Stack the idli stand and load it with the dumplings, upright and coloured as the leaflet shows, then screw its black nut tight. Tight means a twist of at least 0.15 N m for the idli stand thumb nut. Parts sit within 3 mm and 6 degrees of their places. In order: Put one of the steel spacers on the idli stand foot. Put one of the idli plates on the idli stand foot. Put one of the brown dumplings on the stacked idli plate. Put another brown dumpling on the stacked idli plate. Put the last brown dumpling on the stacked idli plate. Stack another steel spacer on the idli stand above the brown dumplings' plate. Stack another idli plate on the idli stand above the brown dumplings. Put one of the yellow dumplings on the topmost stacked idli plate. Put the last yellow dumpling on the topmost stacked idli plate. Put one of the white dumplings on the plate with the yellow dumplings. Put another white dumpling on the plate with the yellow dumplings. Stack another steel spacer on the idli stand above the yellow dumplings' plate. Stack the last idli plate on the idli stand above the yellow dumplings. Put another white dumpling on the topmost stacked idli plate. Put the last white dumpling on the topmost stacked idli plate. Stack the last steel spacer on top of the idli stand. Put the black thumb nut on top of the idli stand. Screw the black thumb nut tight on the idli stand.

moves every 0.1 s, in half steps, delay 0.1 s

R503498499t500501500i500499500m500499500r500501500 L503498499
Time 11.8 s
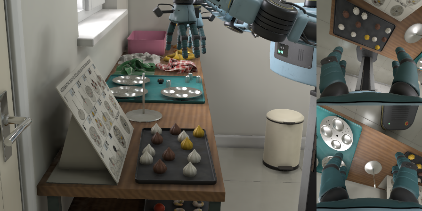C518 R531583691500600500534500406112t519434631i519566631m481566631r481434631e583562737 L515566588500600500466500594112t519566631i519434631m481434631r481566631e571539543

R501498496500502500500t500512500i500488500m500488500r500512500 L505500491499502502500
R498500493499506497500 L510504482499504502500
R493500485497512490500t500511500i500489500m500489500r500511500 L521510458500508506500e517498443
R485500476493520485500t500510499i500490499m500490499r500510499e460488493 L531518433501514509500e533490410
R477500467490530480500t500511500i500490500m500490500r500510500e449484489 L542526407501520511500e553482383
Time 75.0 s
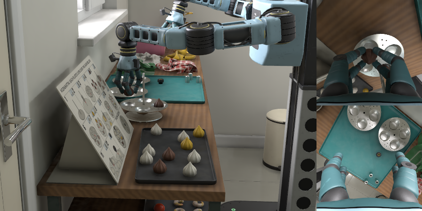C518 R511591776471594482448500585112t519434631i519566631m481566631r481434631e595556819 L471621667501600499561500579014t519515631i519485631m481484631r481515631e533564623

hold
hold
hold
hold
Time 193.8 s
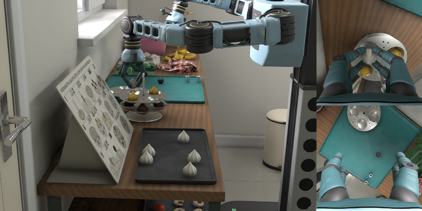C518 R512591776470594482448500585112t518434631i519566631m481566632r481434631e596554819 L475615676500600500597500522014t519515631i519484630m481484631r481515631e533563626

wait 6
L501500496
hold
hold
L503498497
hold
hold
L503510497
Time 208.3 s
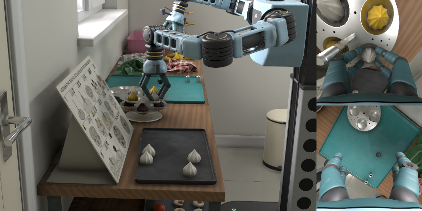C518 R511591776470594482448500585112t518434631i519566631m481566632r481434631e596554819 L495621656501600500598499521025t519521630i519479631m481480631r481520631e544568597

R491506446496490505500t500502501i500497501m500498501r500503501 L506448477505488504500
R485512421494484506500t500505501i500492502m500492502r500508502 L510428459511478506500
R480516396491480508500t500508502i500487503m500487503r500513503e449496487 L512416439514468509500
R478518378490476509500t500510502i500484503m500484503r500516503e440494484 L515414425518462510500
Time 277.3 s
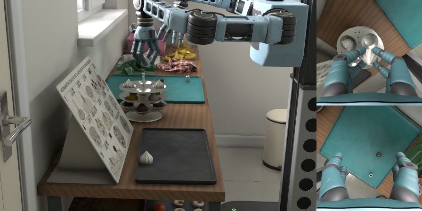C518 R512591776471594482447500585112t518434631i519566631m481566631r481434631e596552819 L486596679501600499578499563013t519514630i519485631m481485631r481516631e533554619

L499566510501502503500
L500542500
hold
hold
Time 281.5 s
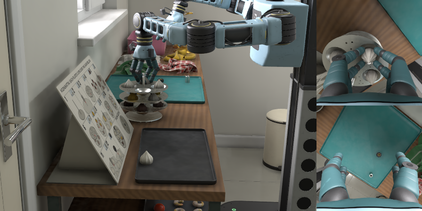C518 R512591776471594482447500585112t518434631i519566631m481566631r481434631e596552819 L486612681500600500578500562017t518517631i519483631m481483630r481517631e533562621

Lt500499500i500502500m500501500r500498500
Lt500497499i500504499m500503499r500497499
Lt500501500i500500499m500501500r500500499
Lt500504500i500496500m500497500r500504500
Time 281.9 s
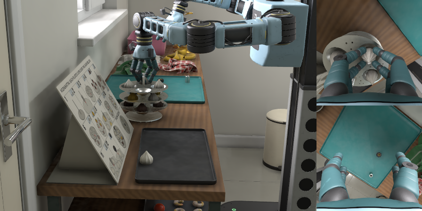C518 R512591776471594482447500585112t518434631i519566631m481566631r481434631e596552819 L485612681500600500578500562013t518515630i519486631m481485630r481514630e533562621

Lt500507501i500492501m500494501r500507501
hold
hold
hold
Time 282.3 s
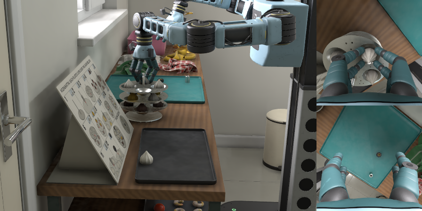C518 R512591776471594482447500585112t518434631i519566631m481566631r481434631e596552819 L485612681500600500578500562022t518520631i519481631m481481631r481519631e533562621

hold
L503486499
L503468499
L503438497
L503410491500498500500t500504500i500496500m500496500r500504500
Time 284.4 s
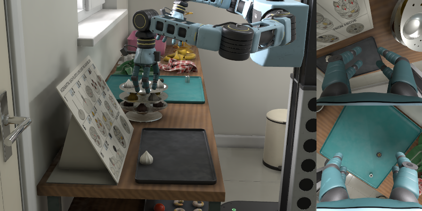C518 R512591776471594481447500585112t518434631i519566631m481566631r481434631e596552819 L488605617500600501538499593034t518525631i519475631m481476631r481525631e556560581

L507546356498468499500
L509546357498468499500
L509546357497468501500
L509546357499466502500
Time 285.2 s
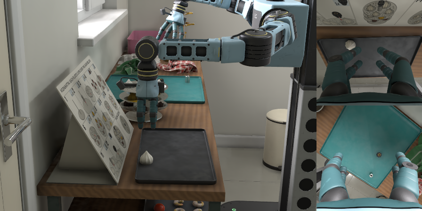C518 R512591776471594482447500585112t518434631i519566631m481566631r481434631e596552819 L490620573500600501504499600034t518525631i519475631m481476631r481525631e567562574

L504562425497484501500
L502550456497490501500
L503532480
hold
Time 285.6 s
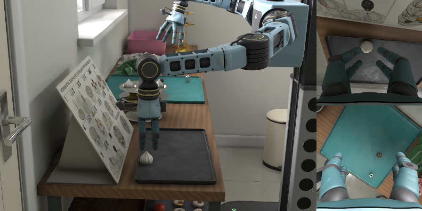C518 R512591776471594482447500585112t518434631i519566631m481566631r481434631e596552819 L491629559500600501493499600034t518525631i519475631m481475631r481525631e566565575

hold
hold
hold
hold
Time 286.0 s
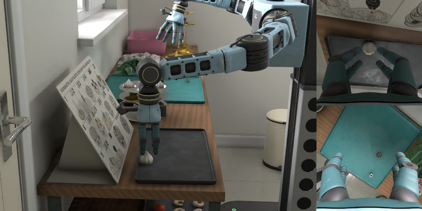C518 R512591776471594482447500585112t518434631i519566631m481566631r481434631e596552819 L491632558500600500493500600034t518525631i519475631m481475631r481525631e565566575

hold
hold
L501498503
L501498504
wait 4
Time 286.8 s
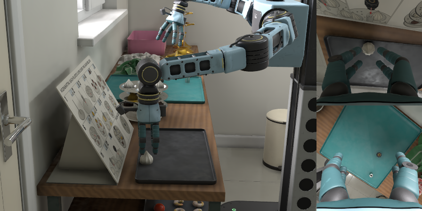C518 R512591776471594482447500585112t518434631i519566631m481566631r481434631e596552819 L491632559500600500493500600034t518525631i519475631m481475631r481525631e565566575

L502506501
L501514503
L503528503
L503540503
L501540503
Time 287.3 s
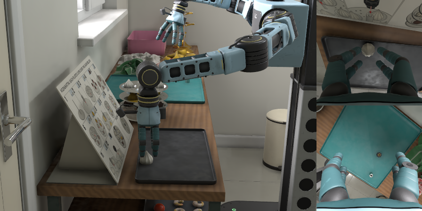C518 R512591776471594482447500585112t518434631i519566631m481566631r481434631e596552819 L491634559500600500493500600034t518525631i519475631m481475631r481525631e565566575

L502532501
L502520501
hold
hold
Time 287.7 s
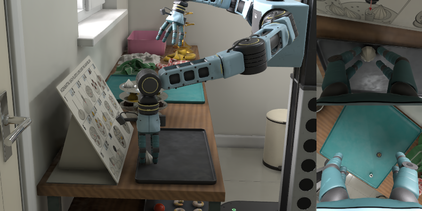C518 R512591776471594482447500585112t518434631i519566631m481566631r481434631e596552819 L491639559500600500493500600034t518525631i519475631m481475631r481525631e564568576

Lt500494500i500506500m500506500r500494500
Lt500488500i500512500m500512500r500488500
Lt500488500i500512500m500512500r500488500
Lt500496500i500504500m500503500r500496500
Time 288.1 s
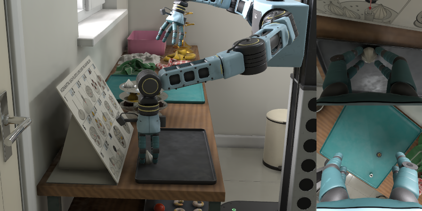C518 R512591776471594482447500585112t518434631i519566631m481566631r481434631e596552819 L491640559500600500493500600021t518518631i519481631m481482631r481518631e564568576

Lt500499498i500503498m500502498r500498498
Lm500503498
hold
hold
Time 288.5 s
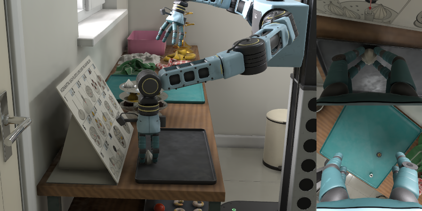C518 R512591776471594482447500585112t518434631i519566631m481566631r481434631e596552819 L491640559500600500493500600018t519517630i519483631m481483631r481516630e564568576

Lm500502499
hold
hold
L502486505
L502474511500496500500
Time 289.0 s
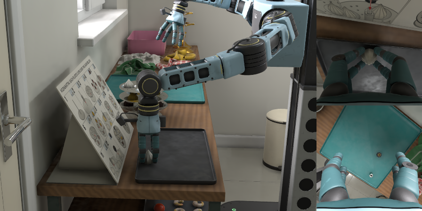C518 R512591776471594482447500585112t518434631i519566631m481566631r481434631e596552819 L491640559500600500493500600018t519517630i519483630m481483630r481517630e564568576

L500456536500490500500e507480492
L500444563500484500500e508476490
L497440594500478500500
L499442616500472500500i500503499m500503499
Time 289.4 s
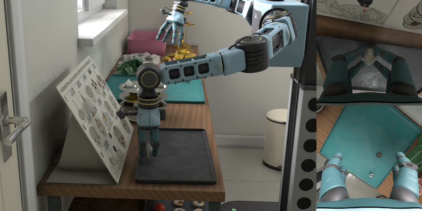C518 R512591776471594482447500585112t518434631i519566631m481566631r481434631e596552819 L491635563500600500489500599018t519517630i519483630m481483630r481517630e566566575

L498444630501468498500t500498499m500504498r500497499
L498448637501466498500t500497499i500504498r500496499
L497450640503466499500
L497452640503466499500
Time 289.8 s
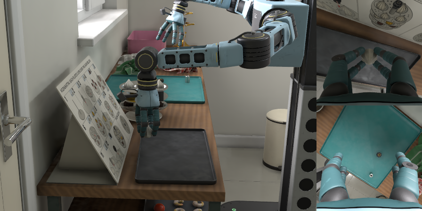C518 R512591776471594482447500585112t518434631i519566631m481566631r481434631e596552819 L490626582500600499473501596017t519517630i519483630m481484630r481516630e566564574

L497454640503466499500
L497454640500466500500
L497452640500466500500
L497452638500466500500e447488543
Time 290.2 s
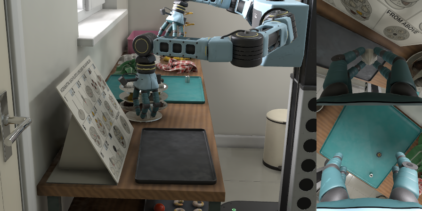C518 R512591776471594482447500585112t518434631i519566631m481566631r481434631e596552819 L488619603500600500456500590017t519517630i519483630m481484629r481516630e561563578

L497452638502466501500e443486550
L497454638502466501500e440486558
L497456638501466498500e442492565
L498458637501466498500
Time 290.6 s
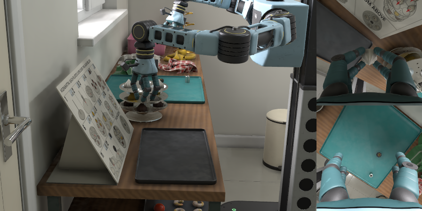C518 R512591776471594482447500585112t518434631i519566631m481566631r481434631e596552819 L487612625500600500441500580017t519517630i519483630m481484629r481516630e552562585

L498464630500468500500
L498474618502472501500
L499488589502478501500
L501500559502486501500t500499500i500502500m500502500r500498500
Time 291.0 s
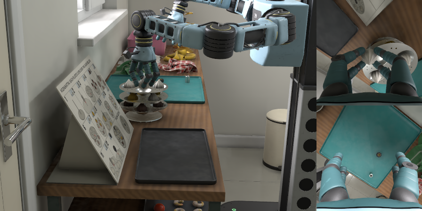C518 R512591776471594482447500585112t518434631i519566631m481566631r481434631e596552819 L486607643500600499429501570017t519517630i519483630m481484629r481516630e543561596

L500504530i500501500m500501500r500499500
L502504513502496501500
hold
hold
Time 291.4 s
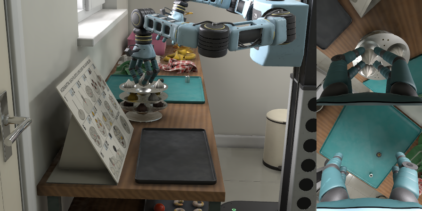C518 R512591776471594482447500585112t518434631i519566631m481566631r481434631e596552819 L485606653500600500423500564018t519517630i519483630m481483630r481516630e541561600

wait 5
L501500496
hold
hold
hold
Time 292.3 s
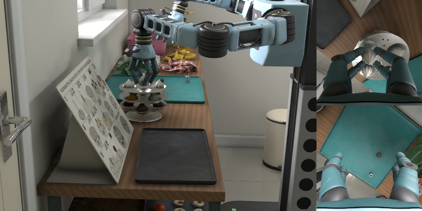C518 R512591776471594482447500585112t518434631i519566631m481566631r481434631e596552819 L485607653500600501423500564018t519517630i519483630m481483630r481516630e541561600

hold
L503510497
L503522497498500499500
L503532497
L503534497m501502500r501498499
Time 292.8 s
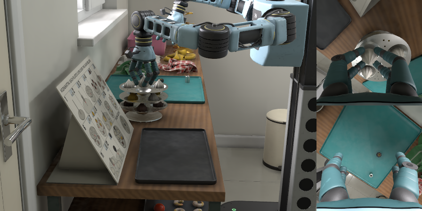C518 R512591776471594482447500585112t518434631i519566631m481566631r481434631e596552819 L485608653500600500423500564018t519517630i519483630m481483630r481516630e541562600

L503524497499500502500m501502500r501498499
Lt500499500m500501500
Lt500499500i500501500r500499500
Lt500501500i500499500m500499500r500501500
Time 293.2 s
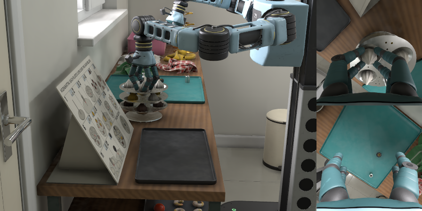C518 R512591776471594482447500585112t518434631i519566631m481566631r481434631e596552819 L486612652500600500423500564018t519517630i519483630m481483630r481516630e541563600

L501500498t500502500i500498500m500498500r500502500
hold
hold
hold
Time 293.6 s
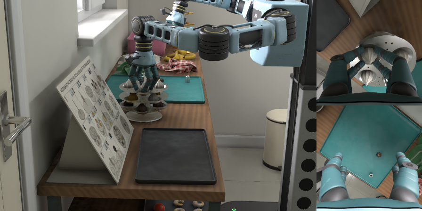C518 R512591776471594482447500585112t518434631i519566631m481566631r481434631e596552819 L485612652500600500423500564022t519519630i519481630m481482630r481518630e541563600

L503498499r500501500
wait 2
Lr500501500
Lt500501500i500499500m500499500
Lm500498501r500502501
Lt500501501i500499501
Lt500501501i500499501
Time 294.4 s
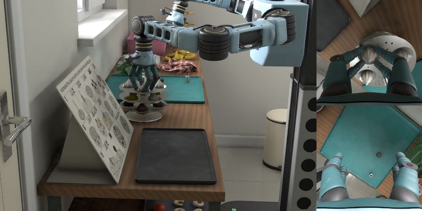C518 R512591776471594482447500585112t518434631i519566631m481566631r481434631e596552819 L486612652500600500423500564023t519520630i519480630m481481631r481520631e541563600

Lm500499500
hold
Lr500501500
L501498503
L501498504t500495500i500505500m500505500r500496500
hold
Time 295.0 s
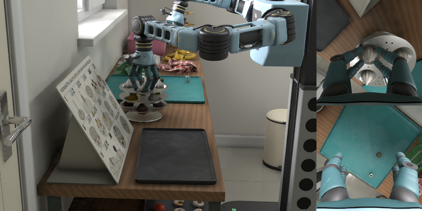C518 R512591776471594482447500585112t518434631i519566631m481566631r481434631e596552819 L485612652500600500423500564025t519521631i519479631m481480631r481520631e541563600

L501498503t500501500i500499500m500499500r500501500
hold
hold
hold
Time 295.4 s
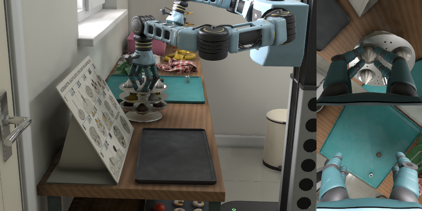C518 R512591776471594482447500585112t518434631i519566631m481566631r481434631e596552819 L485612653500600500423500564024t519520631i519480631m481480631r481520631e541563600

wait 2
R498500487499498502500t500502501i500497501m500497501r500502501 L503486497500504500500
R495500471497494503500t500506502i500491503m500491503r500509503 L504474493499508502500
R487502439494486504500t500502500i500497501m500498500r500502500 L510462484501518504500
R480504411492478506500t500505501i500492502m500492502r500508502 L514456477500528506500
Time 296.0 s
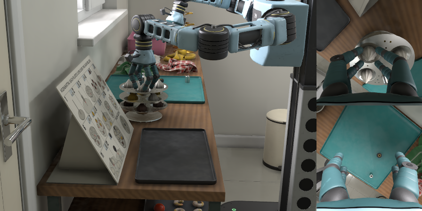C518 R511591775471594481447500585112t518435632i519565631m481565632r481435632e595552819 L485611653500600499423500564026t519521631i519479631m481479631r481521631e541563600

R472506383491470508500t500508502i500487503m500487503r500513503 L517454468499538508500
R467508366489466509500t500500499i500501498m500501498r500499498e424482476 L520456465499546510500
R466510357488464511500t500500499i500499500m500500499r500500499 L522458461498550512500
R465510355485464512500t500495498i500508497m500509497r500491497 L522462461500552513500
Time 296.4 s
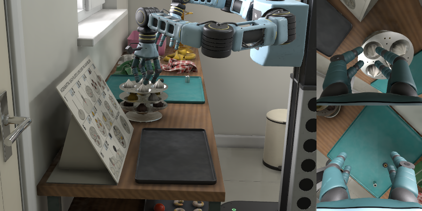C518 R507592759471592473436502577096t518442633i519554634m481554634r481446635e587550816 L488604649495600500437497577026t519521631i519479631m481479631r481521631e544560595

R465510355485464512500t500502500i500497500m500498500r500502500 L522464459500552513500
R466510353485464512500t500498499i500504498m500504498r500496498 L522468459498552512500
R466508353485462512500 L522470459498550512500
R466508353483462511500e411500438 L522472461498550512500
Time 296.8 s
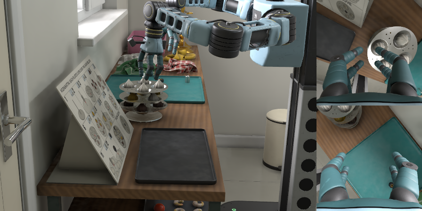C518 R503593740472589463424503565102t518440632i519558632m481559632r481441632e573548810 L490599644489599501457494590026t519521631i519479631m481479631r481521631e549559588

R464510352483462511500 L524472462498552512500
R464510352485464512500m500501500r500499500 L524474462498552512500
R465514355485464512500 L524474462500552513500
R465518359485466512500 L524476462500552513500
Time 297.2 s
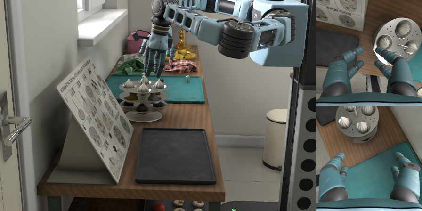C518 R496595714477583450411503546107t518438631i519561631m481562631r481438631e559549799 L494594637482598504488493599026t519521631i519479631m481479631r481521631e556557581

R469528369485468512500 L522476461500552513500
R472538385488472511500e446534418 L522478461498552512500
R480542415490480509500 L521478463498552512500
R488540447494488506500 L523480463498552512500
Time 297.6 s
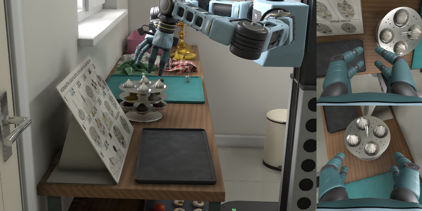C518 R491599693483579441404502529108t518438631i519562631m481562631r481438631e548554786 L497590631477597510516494598026t519521631i519479631m481479631r481521631e564557575

R496530475 L523482463498552512500
L523488463498550512500
L520494465499548510500
L519502469499544510500
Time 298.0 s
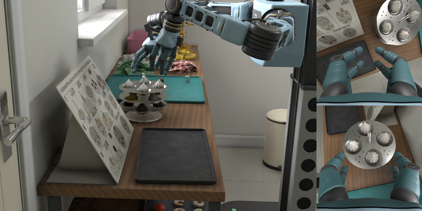C518 R490604686485577438403500524108t518438631i519562631m481562631r481438631e546557781 L500588625474595516543497590026t519521631i519479631m481479631r481521631e572556571

L515512475499534508500
L511520485500522506500
hold
L505510498
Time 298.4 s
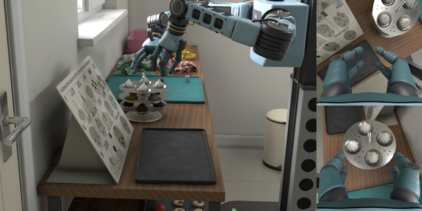C518 R490604686485577438403500524108t518438631i519562631m481562631r481438631e546557781 L502589621473594521560500580026t519521631i519479631m481479631r481521631e579556568

L502504501500502500500
hold
hold
hold
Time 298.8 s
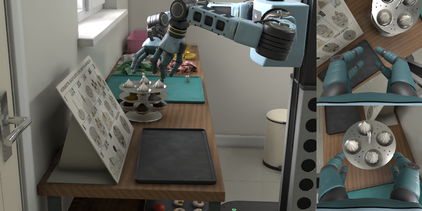C518 R490604686485577438403500524108t518438631i519562631m481562631r481438631e546557781 L502591621473594521562500578026t519521631i519479631m481479631r481521631e580556568

hold
hold
L503498503
L502498505
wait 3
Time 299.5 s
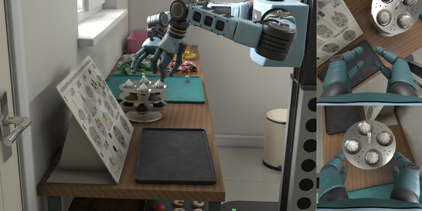C518 R490604686485577438403500524108t518438631i519562631m481562631r481438631e546557781 L502591621473594521562500578026t519521631i519479631m481479631r481521631e579556568

hold
R504518501500498500500
R502536501
R500546494
R498540489
